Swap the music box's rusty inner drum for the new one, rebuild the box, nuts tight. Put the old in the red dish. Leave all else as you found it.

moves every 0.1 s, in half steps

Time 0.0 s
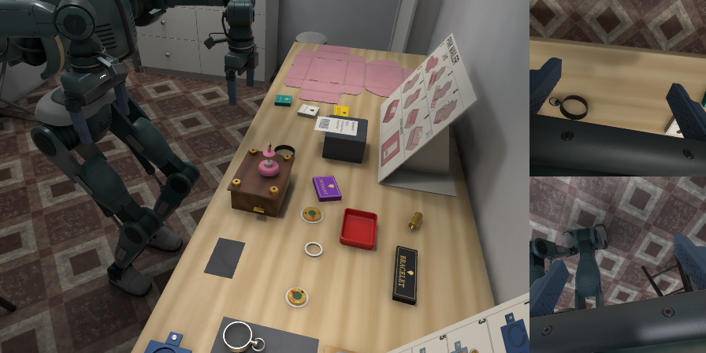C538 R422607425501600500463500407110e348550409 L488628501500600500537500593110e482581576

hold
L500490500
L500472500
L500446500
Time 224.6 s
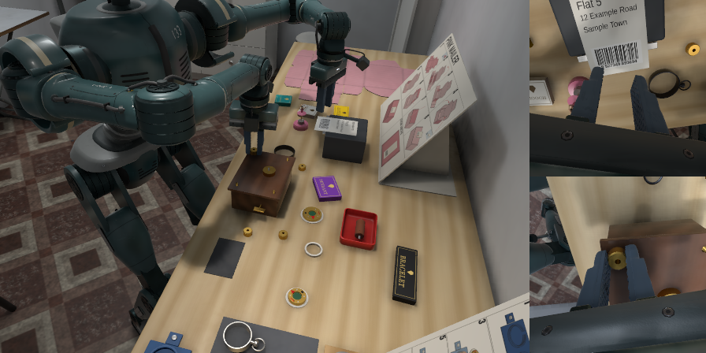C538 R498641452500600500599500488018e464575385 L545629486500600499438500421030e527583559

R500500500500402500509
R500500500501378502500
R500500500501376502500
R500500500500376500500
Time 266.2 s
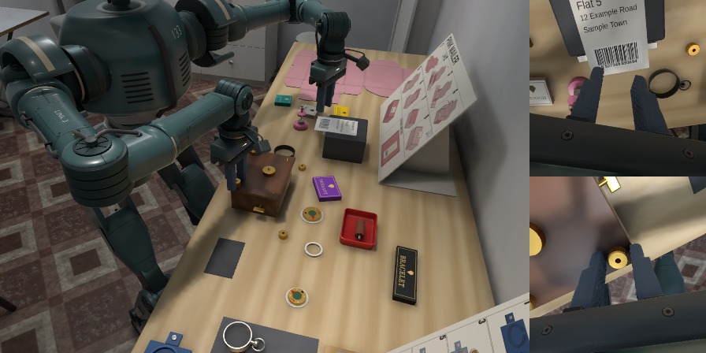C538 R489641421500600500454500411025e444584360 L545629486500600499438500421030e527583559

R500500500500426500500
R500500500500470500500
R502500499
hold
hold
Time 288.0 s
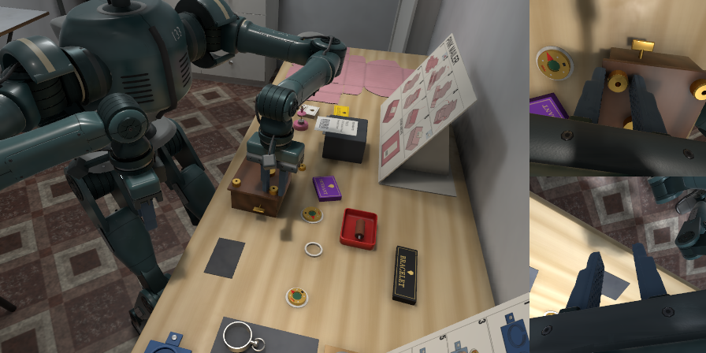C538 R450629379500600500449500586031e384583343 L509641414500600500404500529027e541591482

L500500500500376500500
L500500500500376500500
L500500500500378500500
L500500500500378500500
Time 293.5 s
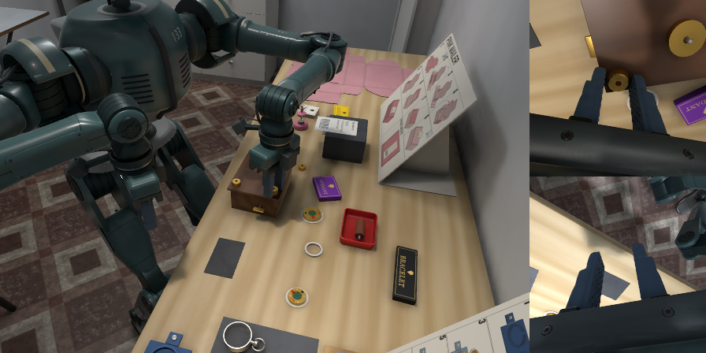C538 R450629379500600500449500586031e384583343 L508641414500600500558500582027e542589482

L500500500500376500500
L500500500500376500500
L500500500500376500500
L500500500500376500500
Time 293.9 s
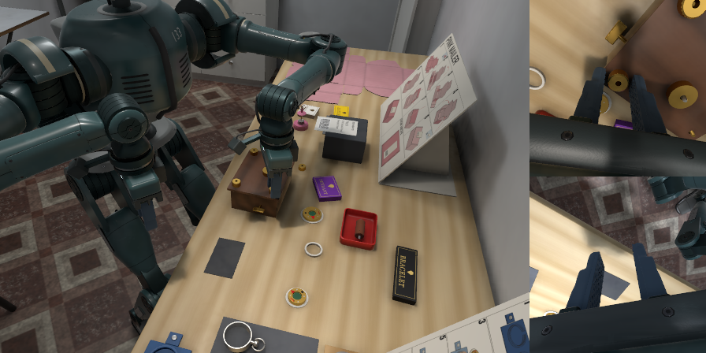C538 R450629379500600500449500586031e384583343 L508641414500600499473501596027e541590482

L500500500500378500500e500498500
L500500500501378502500
L500500500501376502500
L500502500500376500500
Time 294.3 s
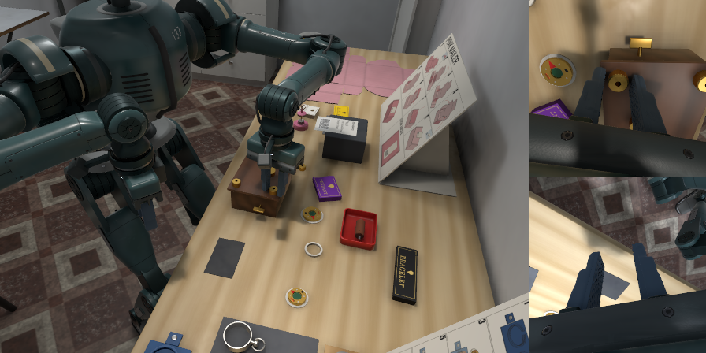C538 R450629379500600500449500586031e384583343 L508641414500600500408500540027e541591482

L500500500500376500500
L500500500500376500500
L500500500500376500500
L500500500500376500500
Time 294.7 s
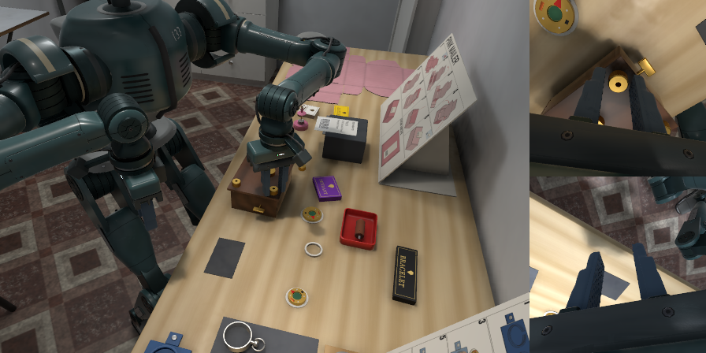C538 R450629379500600500449500586031e384583343 L509641414500600499411500454027e541592482

L498500501500376500500
L500500500501378502500
L500500500501378502500
L500500500500376500500
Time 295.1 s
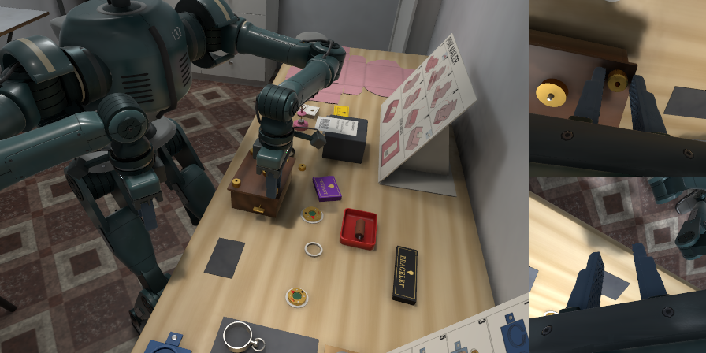C538 R450629379500600500449500586031e384583343 L508641414500600499479499402027e541594482

L500500500500376500500
L500500500500376500500
L500500500500392500482
L500500500500476500500
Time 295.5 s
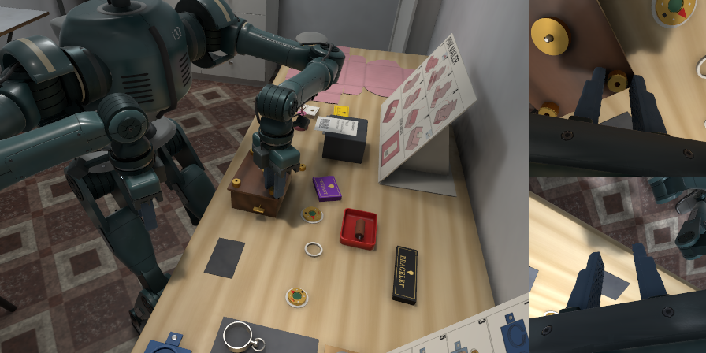C538 R450629379500600500449500586031e384583343 L508641414500600499560499420027e541596482

L500500500500566500500
L500500500500612500500
L500500500500622500500
L500500500500624500500
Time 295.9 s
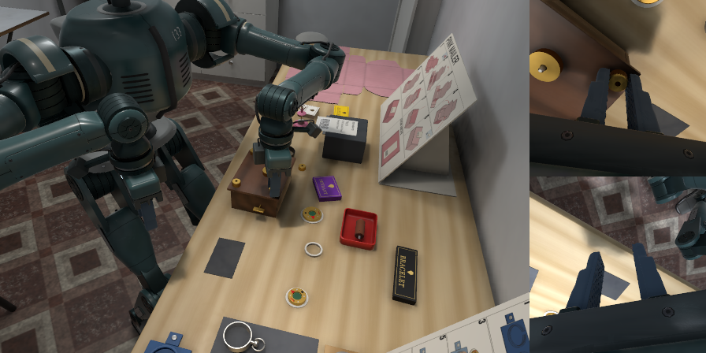C538 R450629379500600500449500586031e384583343 L508641414500600499502499400019e541595482

L500500500499624498500
L500500500499624498500
L500500500500624500500
L500500500500624500500
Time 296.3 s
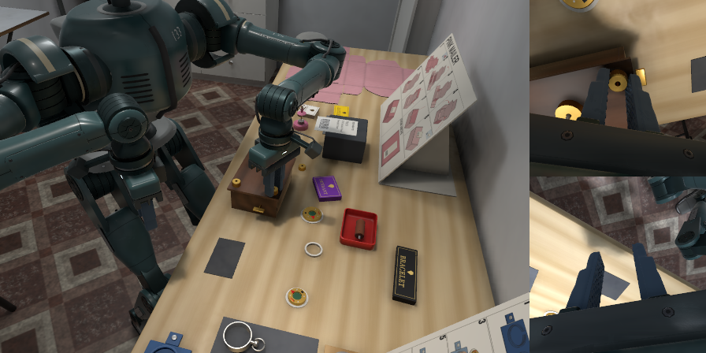C538 R450629379500600500449500586031e384583343 L508641414500600499423499436019e541593482

L500500500499624498500
L500500500499624498500
L500500500499624498500e503484501
L500500500500624500500
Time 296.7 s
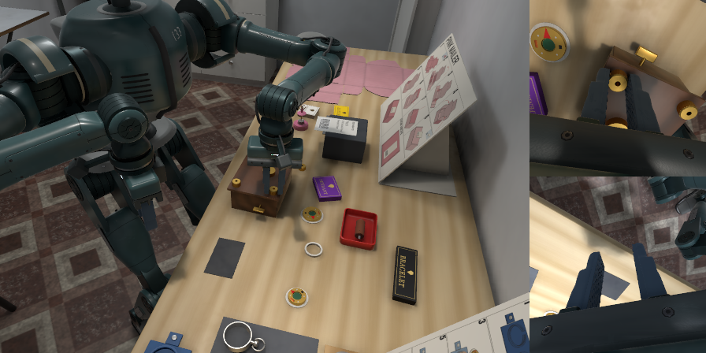C538 R450629379500600500449500586031e384583343 L508641414500600499402500519019e541591482

L500500500500624500500
L500500500499624498500
L500500500499622498500
L500500500499622498500
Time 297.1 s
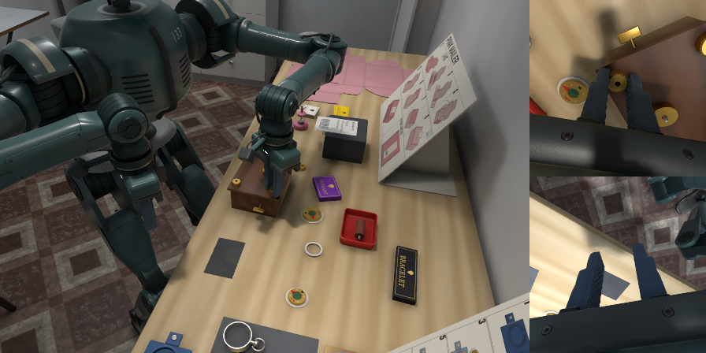C538 R450629379500600500449500586031e384583343 L508641414500600500452500588019e542590482

L500500500500624500500
L500500500500624500500
L500500500500624500500
L500500500500624500500
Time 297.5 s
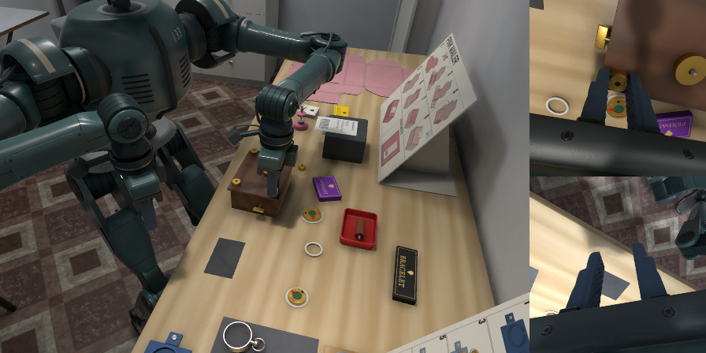C538 R450629379500600500449500586031e384583343 L508642414500600500538500593019e542589482

L500500500500624500500
L500500500500624500500
L500500500499624498500
L500500500499624498500e500492500
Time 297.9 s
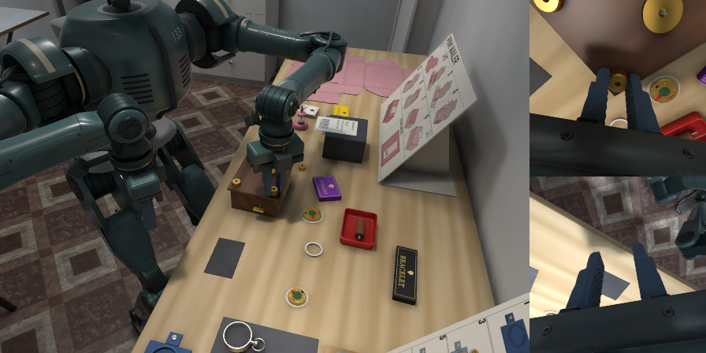C538 R450629379500600500449500586031e384583343 L508642414500600500596500529019e542588482

L500500500500616500500
L500500500500574500500
hold
L500500500500504500500
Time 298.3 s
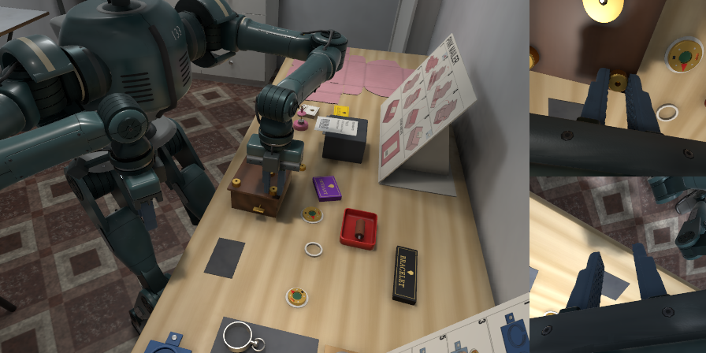C538 R450629379500600500449500586031e384583343 L508642414500600500597500475019e542588482

hold
L500500500500492500510
L500500500500452500508
L500500500500408500500
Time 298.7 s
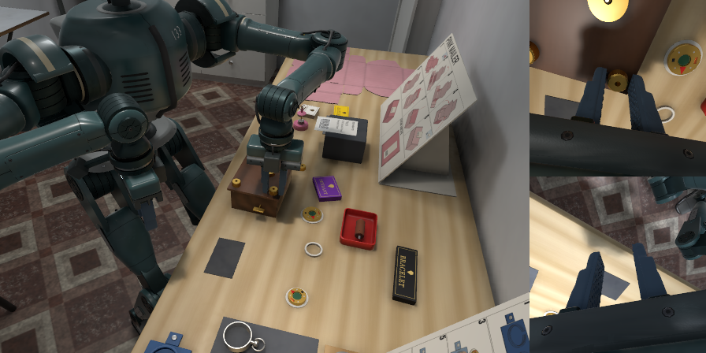C538 R450629379500600500449500586031e384583343 L508642414500600500599500488028e542588482

L500500500500386500500
L500500500500382500500
L500500500500380500500
L500500500501380502500
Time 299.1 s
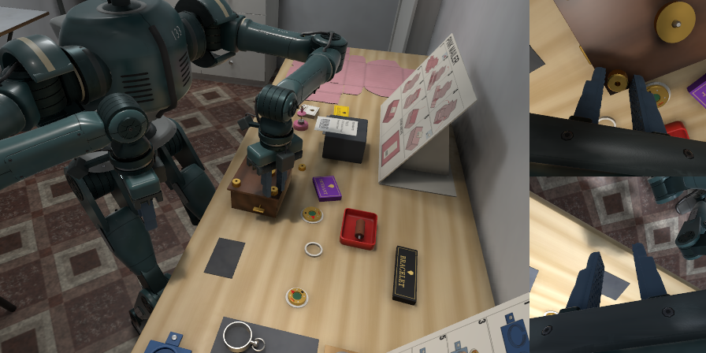C538 R450629379500600500449500586031e384583343 L508642414500600500582500557027e542589482

L500500500501380502500
L500500500500378500500e500500500
L500500500500378500500
L500500500500380500500
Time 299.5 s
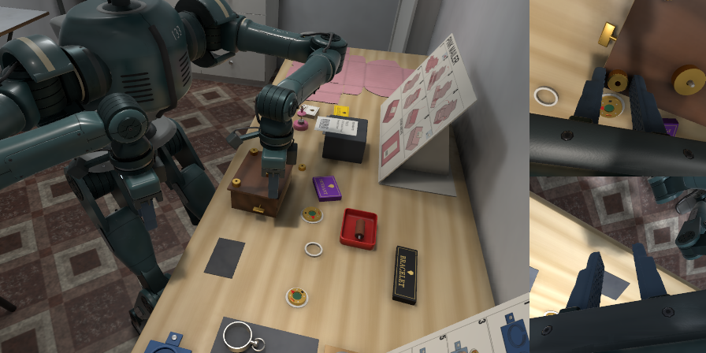C538 R450629379500600500449500586031e384582343 L508641414500600500499500600027e541589482

L500500500500380500500
L500500500500380500500
L500500500500380500500
L500500500500380500500
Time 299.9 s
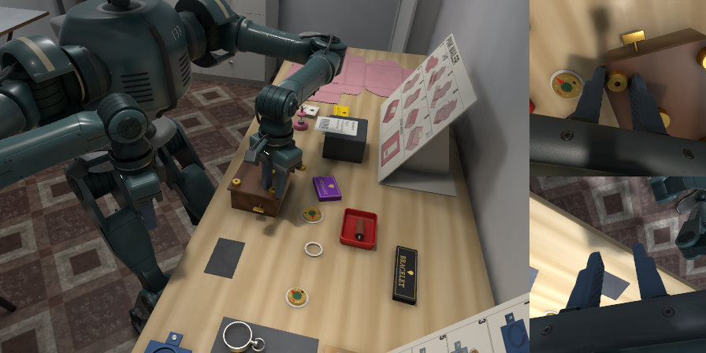C538 R450629379500600500449500586031e384582343 L508642414500600500424500565027e541591482

L500500500500380500500
L500500500500380500500
L500500500500380500500
L500500500498380501500
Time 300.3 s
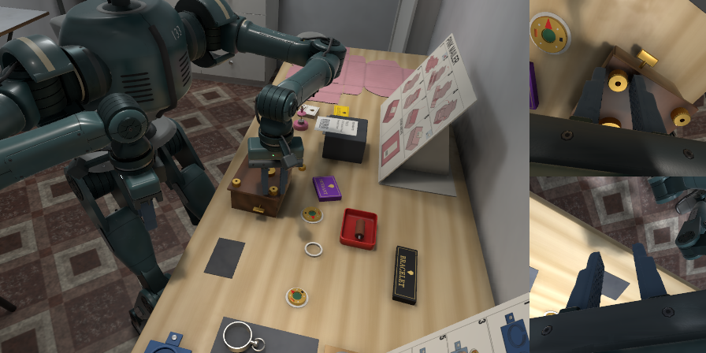C538 R450629379500600500449500586031e384582343 L508641414500600500401500484027e541592482

L500500500500378500500e500504500
L500500500501378502500
L500500500501380502500
L500500500500388500474
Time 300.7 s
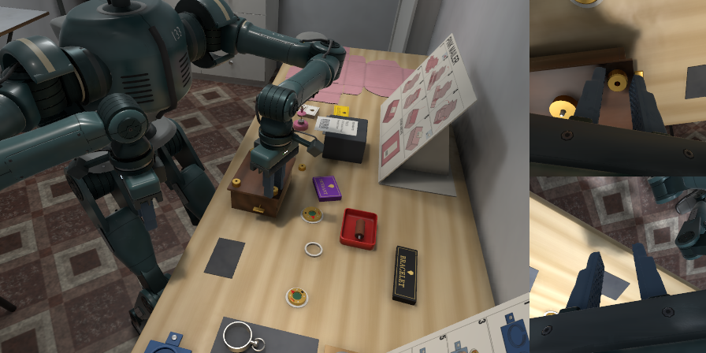C538 R450629379500600500449500586031e384583343 L508641414500600499448499415027e541593482

L500500500500428500500
L500500500500472500500
hold
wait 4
L500502500
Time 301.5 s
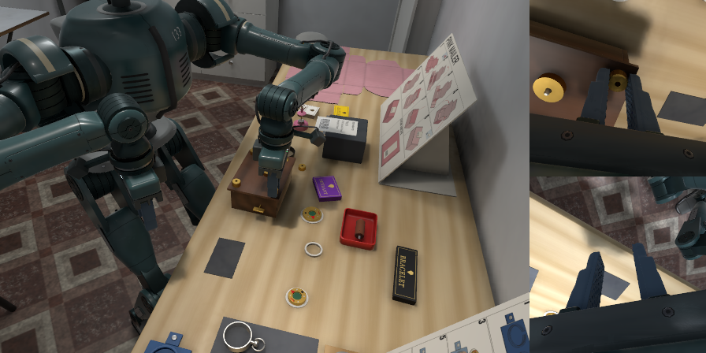C538 R450629379500600500449500586031e384583343 L508641414500600499478499403019e541594482

hold
hold
L500502500500538500500
L500502500500574500500
L500502500500592500500
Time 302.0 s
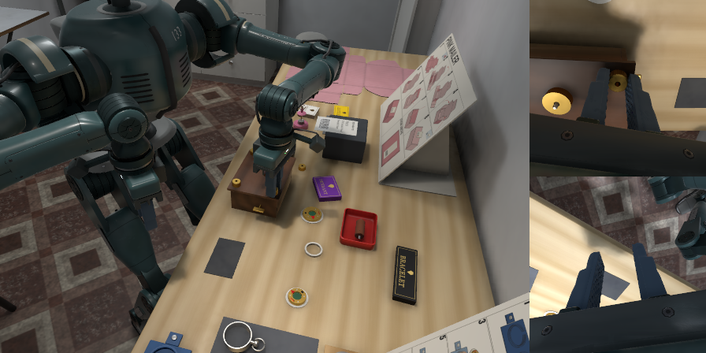C538 R450629379500600500449500586031e384583343 L508641414500600499447499415019e541594482

L500502500499594498500
L500502500499594498500
L500502500500594500500
L500502500500594500500
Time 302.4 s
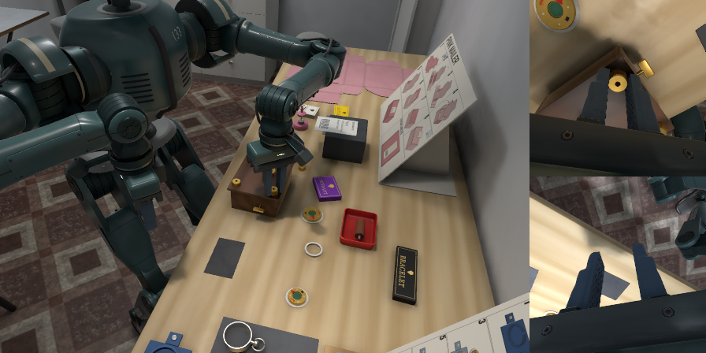C538 R450629379500600500449500586031e384583343 L508642414500600499405500467019e541593482

L500502500500596500500
L500502500499596498500
L500502500499594498500
L500502500500594500500e503486501
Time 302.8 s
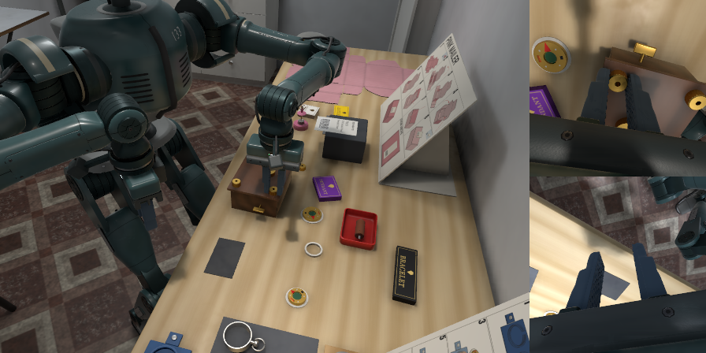C538 R450629379500600500449500586031e384583343 L508642414500600499406500534019e541592482

L502502499500594500500
L502502499500594500500
L502502499499594498500
L502502499499594498500
